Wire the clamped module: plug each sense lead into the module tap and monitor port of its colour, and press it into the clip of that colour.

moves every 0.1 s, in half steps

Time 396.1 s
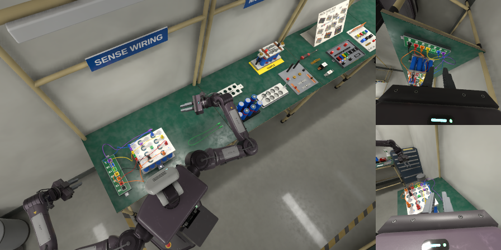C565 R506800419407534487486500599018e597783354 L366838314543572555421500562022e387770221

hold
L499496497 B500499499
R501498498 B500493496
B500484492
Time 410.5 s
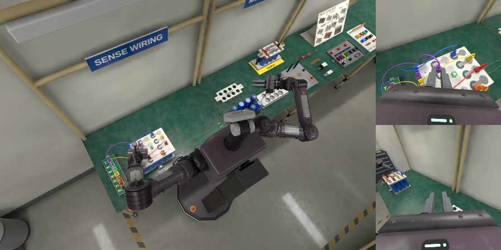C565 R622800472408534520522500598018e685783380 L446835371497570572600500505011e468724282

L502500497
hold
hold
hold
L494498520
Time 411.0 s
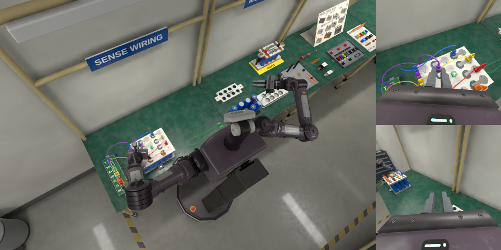C565 R622800472408534520522500598018e685783380 L446835370497570572600500505011e468724282

L490502541498500499500
L492518538
L492534523
L497542508499500502500
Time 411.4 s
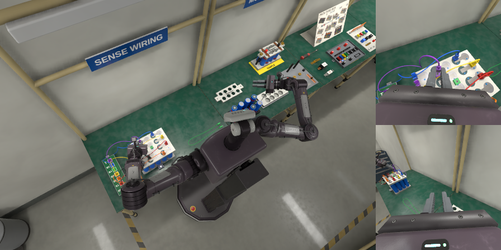C565 R622800472408534520522500598018e685783380 L445839378497570571600500504011e462731283

L501544498
L503532495
L502520497
L504518498
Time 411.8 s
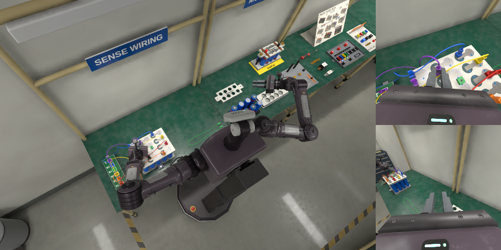C565 R622799472408534520522500598018e685783380 L445846378497571571600500504011e458737283

L501522498
L500528496
L499534497
L499530497
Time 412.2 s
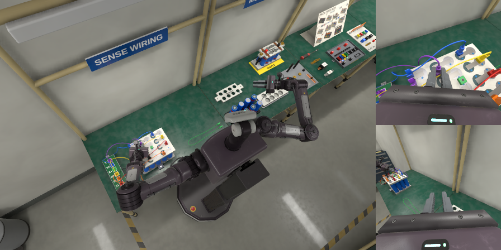C565 R623799472408534520521500598018e685783380 L445849378496569573600501504011e456741283

hold
hold
hold
hold
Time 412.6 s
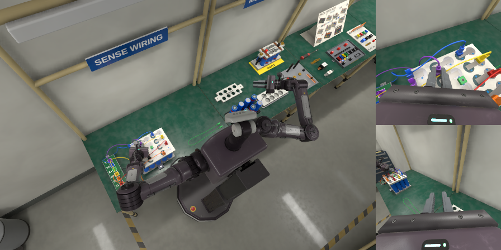C565 R623800472408534520521500598018e685783380 L445849378496568573600501504011e456741283

hold
hold
hold
hold
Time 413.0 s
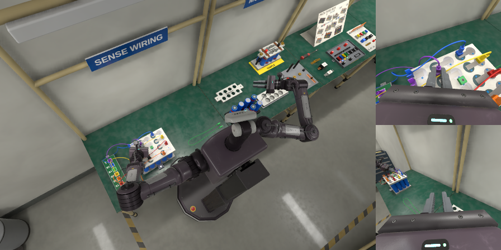C565 R623799472408534520522500598018e685783380 L445849378496568573600501504011e456741283

L499510497
L499498497
L499496497
hold
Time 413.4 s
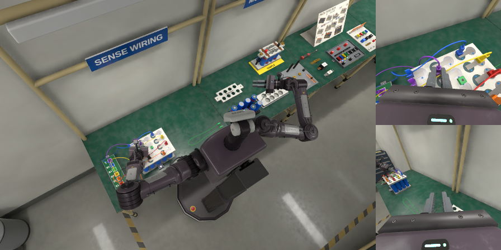C565 R622800472408534520522500598018e685783380 L445849378497571571600500504011e457740284

hold
L499498497
L499500497500500500510
L500502496500500500507
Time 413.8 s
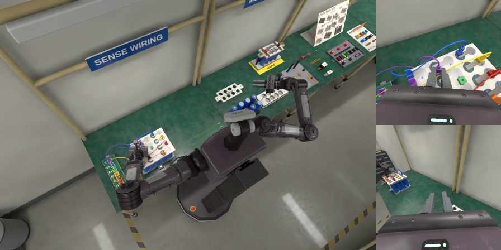C565 R622799472408534520522500598018e685783380 L445849378497571571600500504011e457740284

hold
hold
L500496496
L500476481501498498500
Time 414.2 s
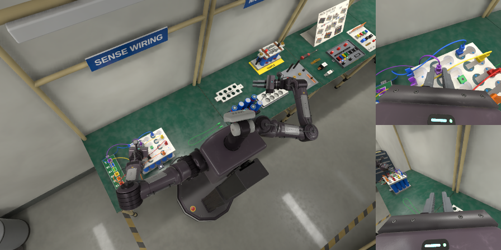C565 R622799472408534520522500598018e685783380 L445848377497571571600500505018e457739284

L501452465503496495500
L504432457506492483500
L502424456509484468500
L498432470513476454500
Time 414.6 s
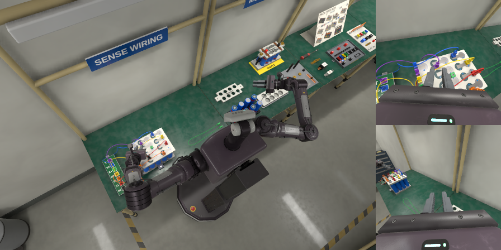C565 R622799472408534520522500598018e685783380 L445834369502567574597482514018e467725282

L495444485517470444500
L492450490517468440500
L490450489516470439500
L489452484514472438500
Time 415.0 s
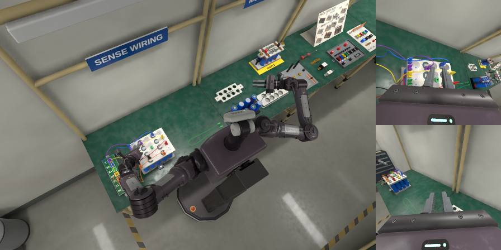C565 R622799472408534520522500598018e685783380 L444824367510556582578445528018e473725276

L487456480514474438500
L483460475514476435500
L480464473512480434500
L478466471510482437500
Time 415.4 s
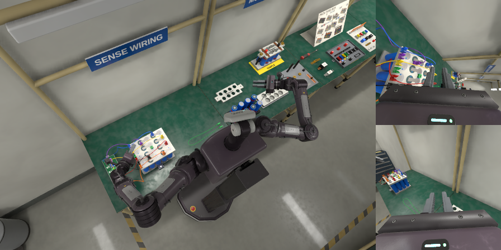C565 R622799472408534520521500598018e685783380 L439814361519539590531411532018e476730269

L475462469509484446500
L465450458507488464500
L458442447503494481500
L462450452
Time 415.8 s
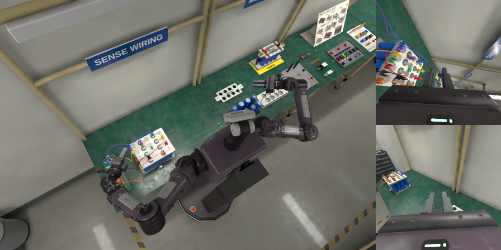C565 R622799472408534520521500598018e685783380 L431803352521531593507405530018e480735263

L472464465
L486480484500500500500
L496494495
hold
hold
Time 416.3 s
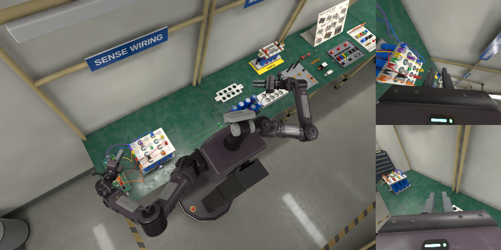C565 R622799472408534520522500598018e685783380 L428800349521531593507405530018e482735261

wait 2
B500500496
B500500484
B500501467
B501501452
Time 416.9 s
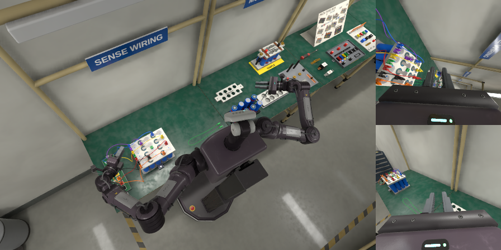C565 R629799469409534525526500596018e687783375 L429800356525531592508405530018e478736266

B501501441
B501501435
B500502435
B500502440
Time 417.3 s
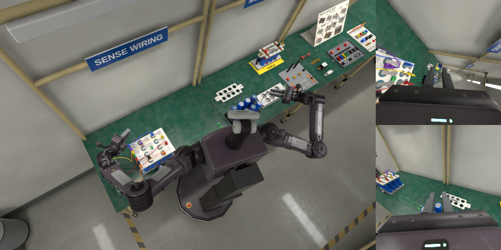C565 R652800457416534541544500590018e691783352 L435800383542531585514405528018e466736285

B500501449
B501500462
B500500478
hold
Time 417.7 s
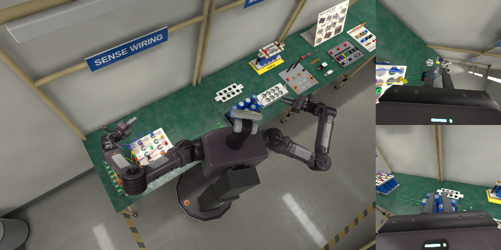C565 R666799446421534551555500584018e692783338 L441800399552531579517405526018e460735298

hold
hold
hold
hold
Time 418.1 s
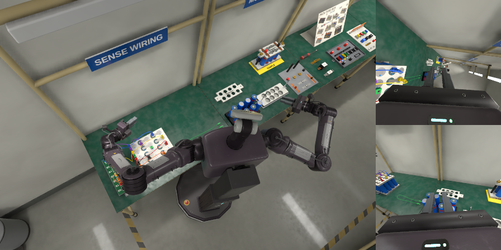C565 R666799446421534551555500584018e692783338 L441800399552531579517405526018e461735298

hold
L498476492497498498500
L493462481490494493500
L484486461478486483500
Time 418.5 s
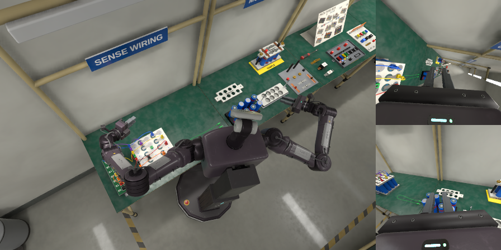C565 R666799446421534551555500584018e692783338 L440795396551534579513406532018e463734296

L476526444467478474500
L472556437459470468500
L472572437455466463500
L477588452455462463500
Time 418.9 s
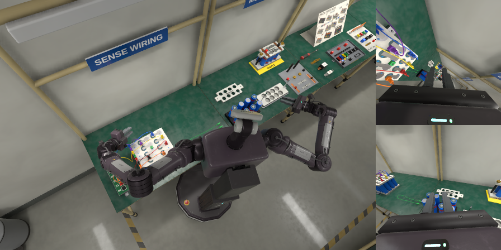C565 R666799446421534551555500584018e692783338 L435806384544545578484419556018e467730295

L483598468456458465500
L489598481460460467500
L492590487464462472500
L495582492469468478500
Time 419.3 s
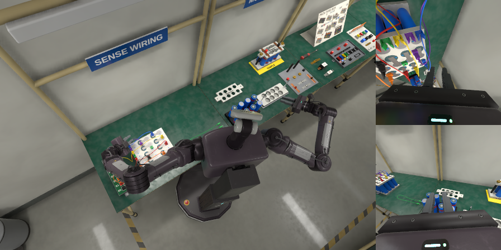C565 R666799446421534551555500584018e692783338 L432829379533560573444449566018e463732298

L499574497478476483500
L504560505488486490500
L505544510493494496500
L503524507
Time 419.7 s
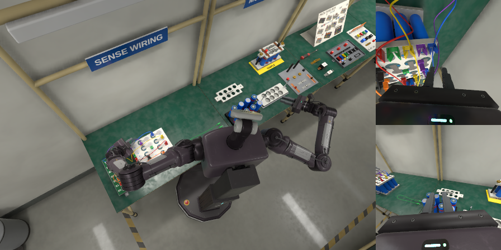C565 R666799446421534551555500584018e692783338 L432841381531564570435460565018e457736301

hold
hold
L502498501
L502500501
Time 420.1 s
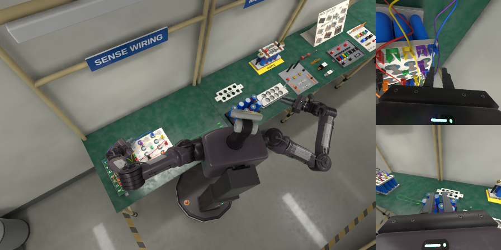C565 R666799446421534551555500584018e692783338 L433841381530564570435460565018e457737302

L505510510
L509518520502500501500
L510520525
L509520523
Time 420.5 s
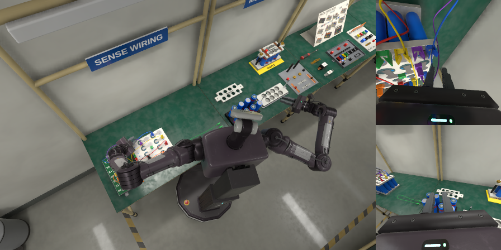C565 R666799446421534551555500584018e692783338 L434845386530564571436459564018e455739303

L510518518
L507514514
L505508508
hold
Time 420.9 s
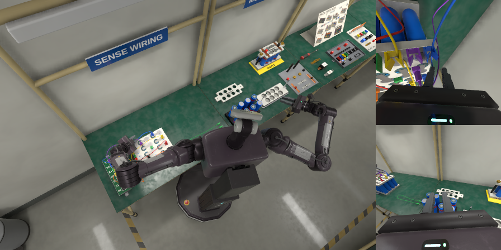C565 R666799446421534551555500584018e692783338 L435848388530564571436459564018e453742305

hold
L501498498500500500497
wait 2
L501500498500500500496
hold
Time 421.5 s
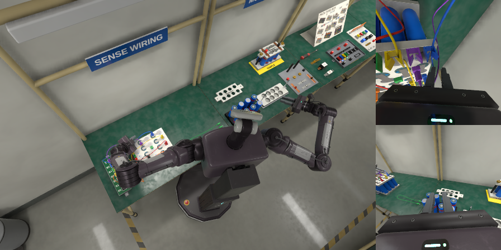C565 R666799446421534551555500584018e692783338 L436848388530564571436459565014e453742305

L499498497500502500497
hold
L500500500500500500497
hold
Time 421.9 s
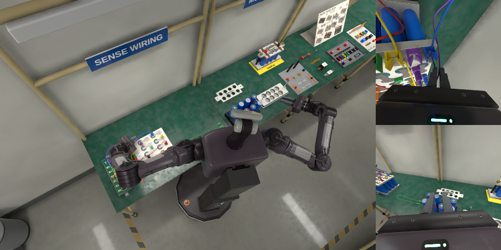C565 R666799446421534551555500584018e692783338 L436848388531564570436459565006e452742305

L501498498502500501497
hold
hold
hold
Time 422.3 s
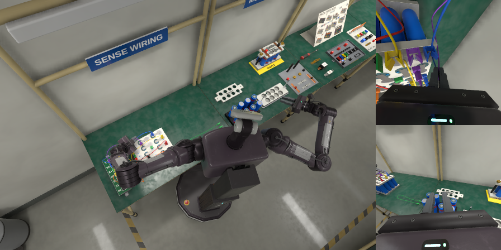C565 R666799446421534551555500584018e692783338 L436848388530564571436458565002e453742305

hold
L500500500500500500509
L498494499494500501500
L499484497487500506500
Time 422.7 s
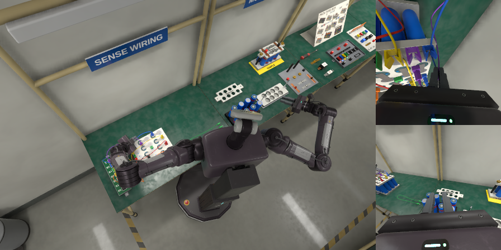C565 R666799446421534551555500584018e692783338 L435847388530565570436459565002e453741305

L499470497476500511500
L499454494464500515509
L496456481455500518500
L489470457447500523509
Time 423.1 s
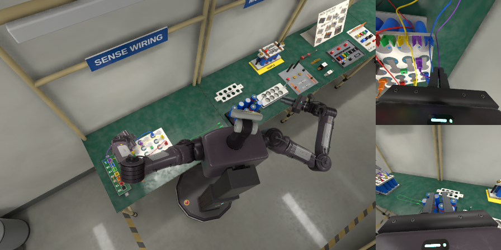C565 R666800446421534551555500584018e692783338 L435839385520586547441472576003e458729307

L488492442446502525500
L495516437447502523509
L500530445454502520500
L496534459461502516500
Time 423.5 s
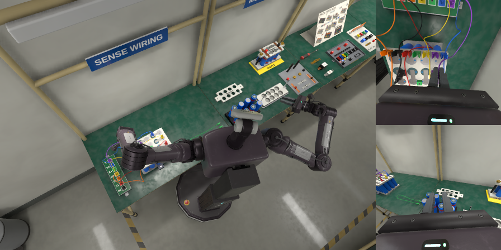C565 R666800446421534551555500584018e692783338 L434843373505599512445493583003e460719318

L495534475472500510500
L499534490483500508500
L503534499491500506500
L505532503496500502500
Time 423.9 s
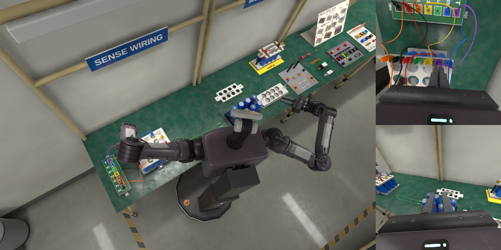C565 R666800446421534551555500584018e692783338 L434850372500600500445500584003e454723326

L503528507e482520517
L498522511
L496514509500500500513
L497506505
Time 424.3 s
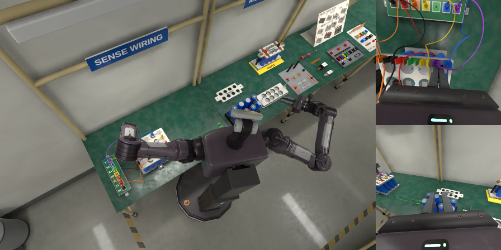C565 R666800446421534551555500584018e692783338 L434854374500600499445501584003e451727329

L497502501
hold
hold
hold
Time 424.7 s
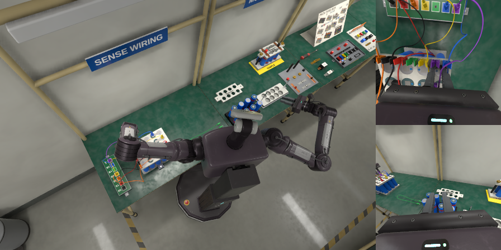C565 R666799446421534551555500584018e692783338 L433854374500600499445501584016e451727329

L499484497503498499500
L501454498504496498500
L503440499507486493500
L503450499511470483500
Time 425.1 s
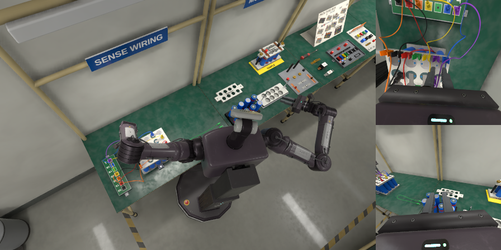C565 R666800446421534551555500584018e692783338 L434845374504600503439500579016e455722325

L503468499516456475503
L500484500521446471500
L498494499520440470500
L497496498513436473500
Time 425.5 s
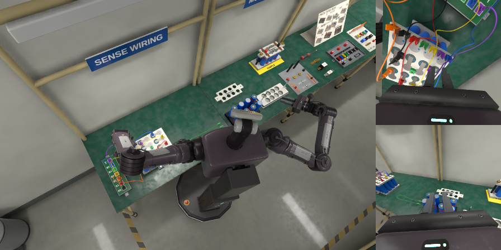C565 R666799446421534551554500584018e692783338 L434842374519596522412507547019e458725314

L498496496502434478503
L497496493490434482497
L495498492482434488500
L492500490476434496500
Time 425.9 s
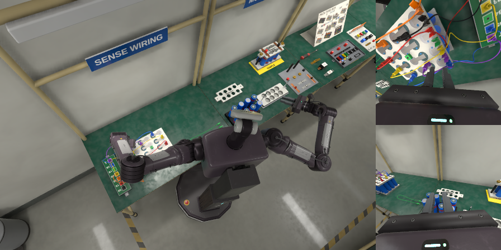C565 R666799446421534551555500584018e692783338 L433842373519595525402519504019e458728308

L490500489473438504500
L489498488470444509500
L492498487471454512500
L495500490476464511500e488498526
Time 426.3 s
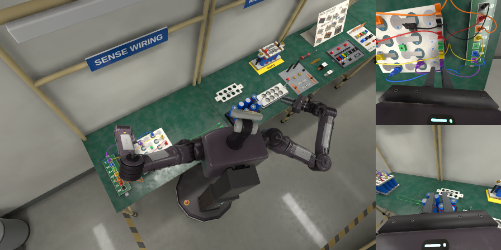C565 R666799446421534551555500584018e692783338 L431841371504600508410507457016e457729310

L495500492483472508500
L497502493488480504503
L498502496493488503500
hold
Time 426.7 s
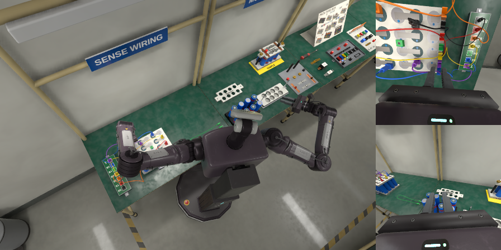C565 R666799446421534551555500584018e692783338 L430842370500600500416500445016e455729314

hold
L500500496500500500503
L499500497500500500503
L501498498500500500497
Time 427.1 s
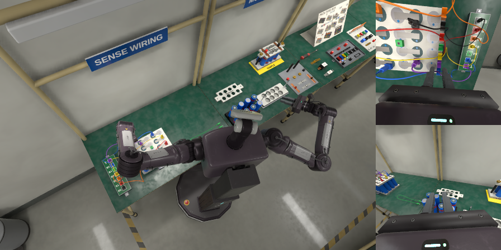C565 R666799446421534551555500584018e692783338 L430842370500600500416500445019e455729314

L501498498
hold
L499500497
hold
hold
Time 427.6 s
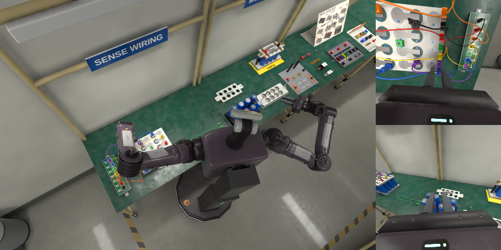C565 R666799446421534551555500584018e692783338 L430842370500600500416500445016e455729314

L501474498502506501503
L501450498504512500500
L501458498510526499500
L500482500516544498500
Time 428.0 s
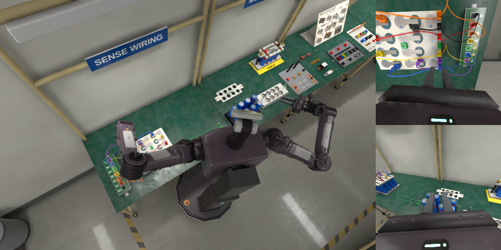C565 R666800446421534551555500584018e692783338 L430834370501600505409503459019e459725311

L499496502521556497500
L499498502524564496500
L498498499525566497500
L500498500524566499500
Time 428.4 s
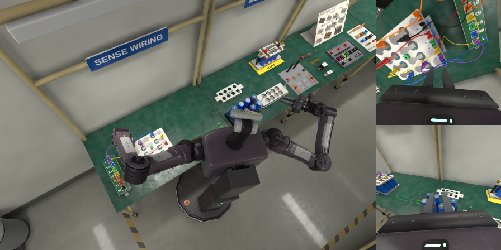C565 R666799446421534551555500584018e692783338 L430834371509597521401508506019e463724306

L502498501527566503500
L502498501529566507500
L499496502533564512500
L499496502533560512500
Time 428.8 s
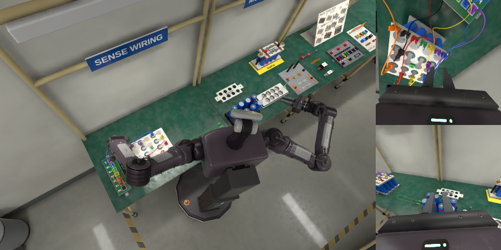C565 R666799446421534551555500584018e692783338 L430834372517592536415495553019e465724304

L500498500530556512500
L500500500528550511500
L503504502525542509500
L505514503519534508500
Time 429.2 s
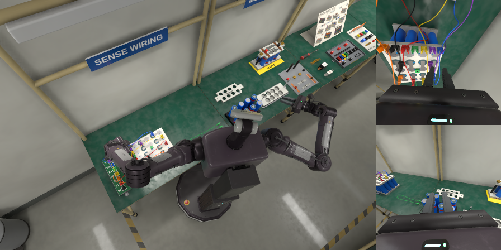C565 R666799446421534551555500584018e692783338 L431834372525585546440477576019e465725303

L506528506511520505500
L506536509503508502500
L504524505
L500508500
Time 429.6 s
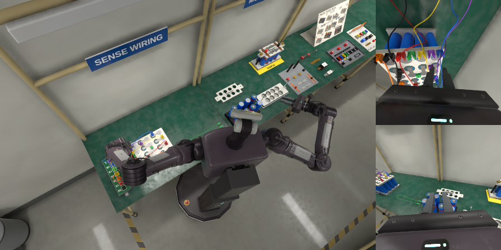C565 R666799446421534551555500584018e692783338 L432840374527584547445473579019e461728305

hold
hold
L506512506
L510526511
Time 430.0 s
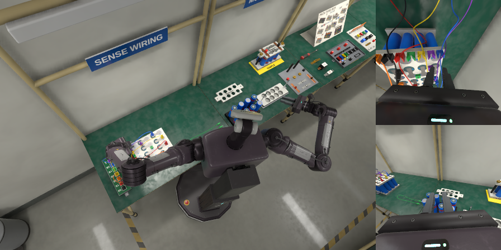C565 R666799446421534551555500584018e692783338 L432842375527584547445473579019e460729305

L510528514
L507524512
L507522512
L506518509
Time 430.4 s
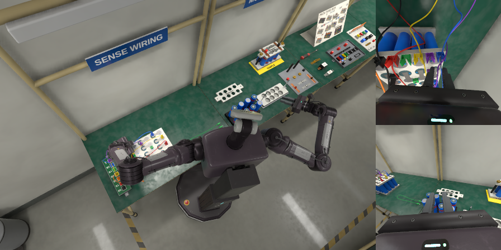C565 R666799446421534551555500584018e692783338 L434848378527584547445473579019e457732306

L505510503
hold
L501500498
L500500500501500498497
hold
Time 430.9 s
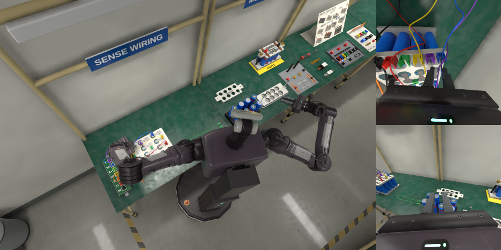C565 R666799446421534551555500584018e692783338 L434848378527584547445474579019e456734307

hold
L501498498
L501498498500500500496
hold
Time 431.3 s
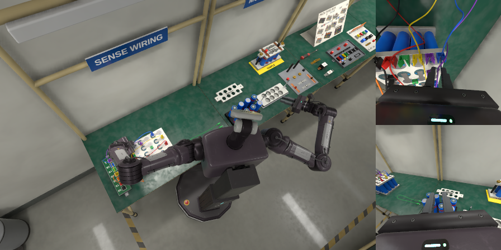C565 R666799446421534551555500584018e692783338 L434848378527584547445474579014e456734307

L501500498500500500497
hold
L501500498500500500497
hold
